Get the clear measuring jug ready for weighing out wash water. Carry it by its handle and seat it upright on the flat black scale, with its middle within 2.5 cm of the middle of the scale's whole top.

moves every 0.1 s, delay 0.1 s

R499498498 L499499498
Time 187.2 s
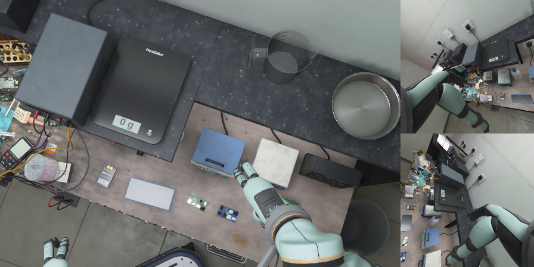C580 R521693258500600500457500590081t513490603i518589604m503590605e582693208 L447695228500600500543500410081t513510603i518411604m503411605e393658167

R500502502t500506501i500494501m500494500
R502509508501499499500t500511501i500489501m500488500
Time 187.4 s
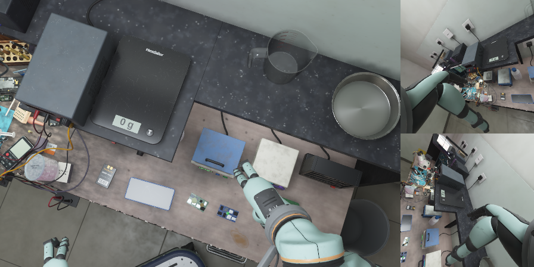C580 R521693258500600500457500590081t513490603i518589604m503589605e582693207 L447695228500600500543500410081t513510603i518411604m503411605e393658167

R503514513503495496500t500511501i500488501m500488500
R503517517506492494500t500512500i500489500m500488500
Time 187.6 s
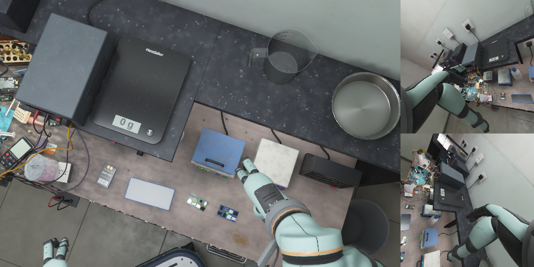C580 R522696261501600501455500590071t513497605i518580606m503582605e583694209 L447695228500600500543500410081t513510603i518411604m503411605e393658168

R502517518508490492500t500511500i500489500m500488500
R502515516508488490500t500512500i500489500m500488500
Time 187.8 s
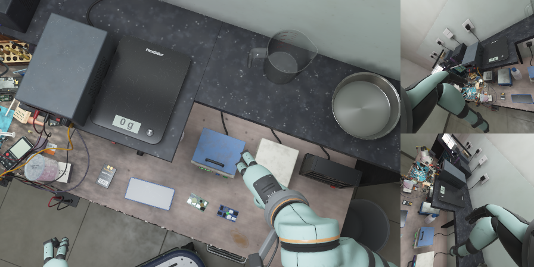C580 R523700265506600506449498586058t513504605i518574606m503575605e583697210 L447695228500600500543500410081t513510603i518411604m503411605e393658168

R501513514509487490500t500512500i500489500m500488500
R501511514509488490500t500511500i500489500m500489500
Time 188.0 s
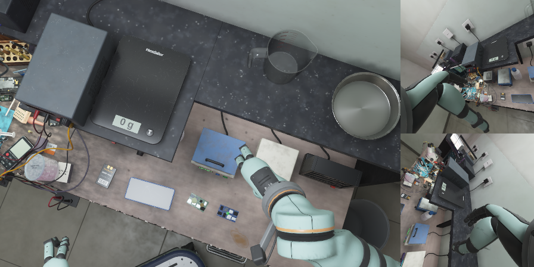C580 R523703268511599511443497582048t513509605i518569606m503569605e583700211 L447695229500600500543500410081t513510603i518411604m503411605e393658167

R501510515509488490500t500509500i500494500m500495500
R501510515509487490500t500503500i500495500m500496500
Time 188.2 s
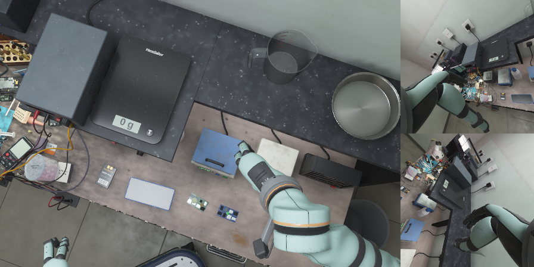C580 R524707273519596521434497575031t513517605i518561606m503561605e584702213 L447695228500600500543500410081t513510603i518411604m503411605e393658167

R501510516509487490500i500498500m500499500
R501509517509488490500t500503499i500495499m500497499
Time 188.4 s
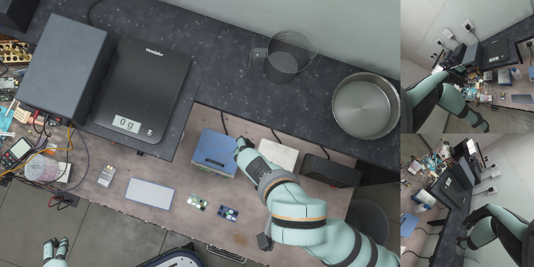C580 R525709277524593530426497567027t513519605i518559606m503559605e584705214 L447695228500600500543500410081t513510603i518411604m503411605e393658167

R500507517509488490500t500502500i500499500m500499500
R500506517509487490500
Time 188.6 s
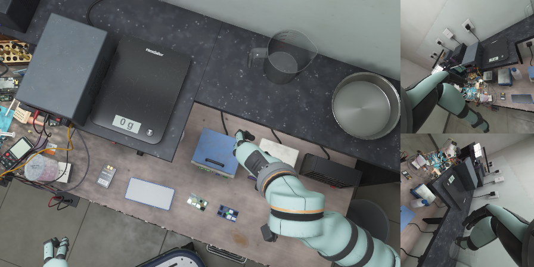C580 R525711282527588538420499560024t513520604i518556605m504558605e583708216 L447695228500600500543500410081t513510603i518411604m503411605e393658167

R500505518509487490500i500502500
R499504518509488490500
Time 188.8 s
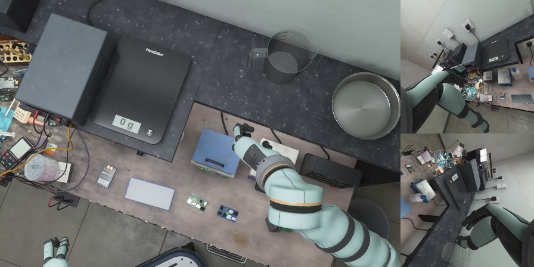C580 R525713286530583547414502551024t513521605i518557606m503558605e583712219 L447695228500600500543500410081t513510603i518411604m503411605e393658167

R499503518509488490500
R499503518509487490500
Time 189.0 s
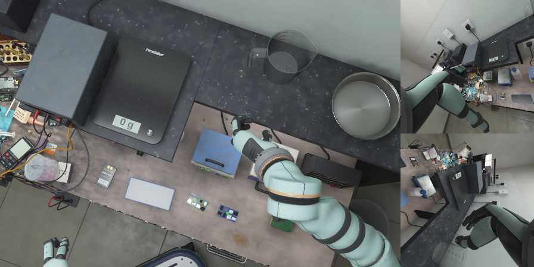C580 R525714291531578555410505543024t513521605i518558605m503558605e582715221 L447695228500600500543500410081t513510603i518411604m503411605e393658167

R500504519509487490500
R500505519509488489500e491522512
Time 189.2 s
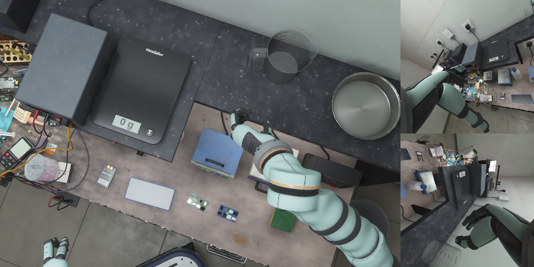C580 R525715296531572563407510535024t513521605i518558605m503558605e580719224 L447695228500600500543500410081t513510603i518411604m503411605e393658167

R500505518509488490500e490524512
R499506518509487490500e490523510
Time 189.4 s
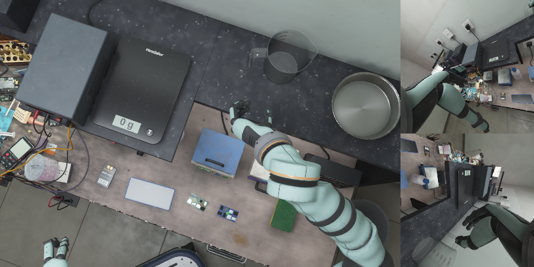C580 R526716301530565570405515527024t513521605i518558605m503558605e578724227 L447695228500600500543500410081t513510603i518411604m503411605e393658167

R500510519509488490500
R500512521508490491500
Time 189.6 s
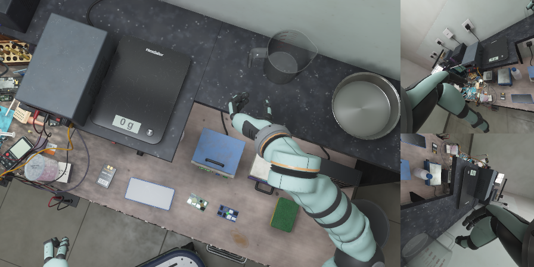C580 R525718306527558577404521518024t513521605i518558605m503558605e576729229 L447695228500600500543500410081t513510603i518411604m503411605e393658167

R499515520506493494500
R499512515503496497500
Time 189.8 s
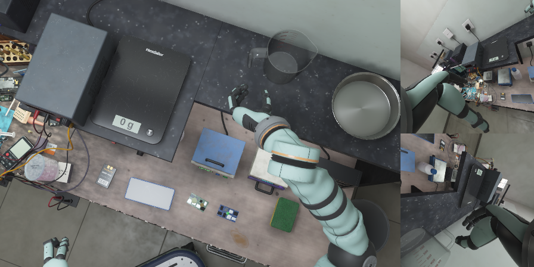C580 R526721311525552582404526513024t513521605i518558605m503558605e574734231 L447695228500600500543500410081t513510603i518411604m503411605e393658167

R499507508501498498500
R499502502
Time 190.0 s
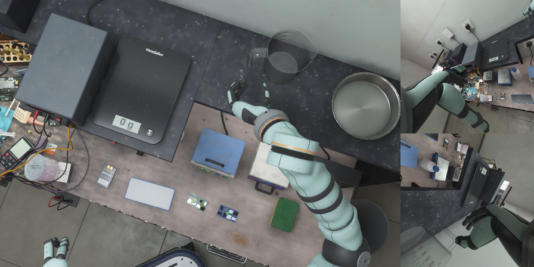C580 R525724314524551583404527511024t513521605i518558605m503558605e572737232 L447695228500600500543500410081t513510603i518411604m503411605e393658167

hold
hold
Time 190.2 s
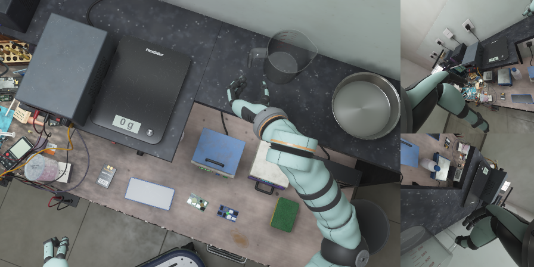C580 R525725315524550583404528510024t513521605i518558605m503558605e571737232 L447695228500600500543500410081t513510603i518411604m503411605e393658167

hold
hold
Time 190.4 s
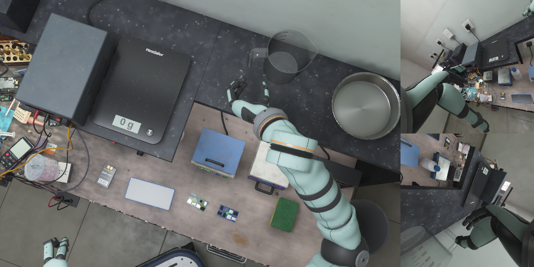C580 R525725315524550583404528510024t513521605i518558605m503558605e571737232 L447695228500600500543500410081t513510603i518411604m503411605e393658167

R500497498
R499496497
R499496497
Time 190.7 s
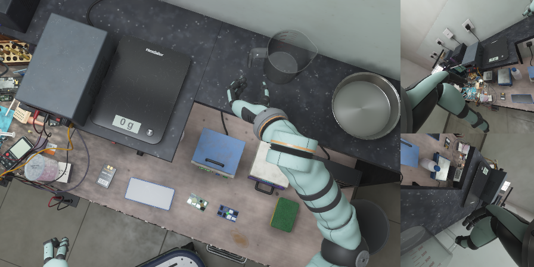C580 R525724315524550583404528510024t513521605i518558605m503558605e572737232 L447695228500600500543500410081t513510603i518411604m503411605e393658167

hold
hold
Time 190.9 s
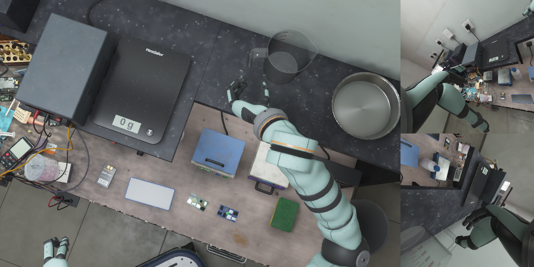C580 R525724315524550583404528510024t513521605i518558605m503558605e572737232 L447695228500600500543500410081t513510603i518411604m503411605e393658167

R499503504501499499500
R499509512503497498500
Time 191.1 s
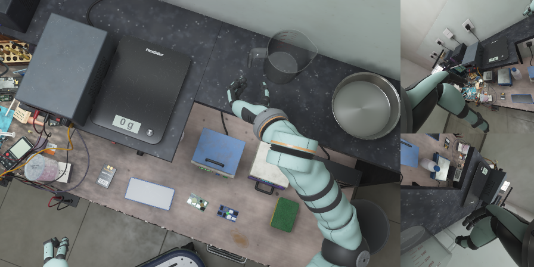C580 R525724314524550583404528510024t513521605i518558605m503558605e572737232 L447695228500600500543500410081t513510603i518411604m503411605e393658167

R500515519504495496500
R500518523505493495500
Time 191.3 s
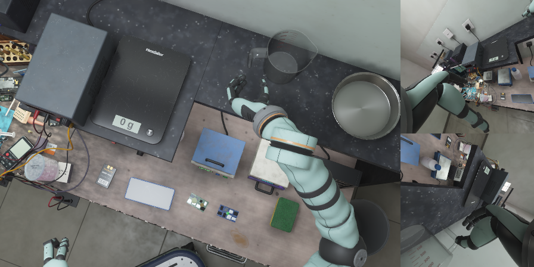C580 R525726317522548585405529509024t513521605i518558605m503558605e570739233 L447695228500600500543500410081t513510603i518411604m503411605e393658167

R499516522504494496500
R499512518
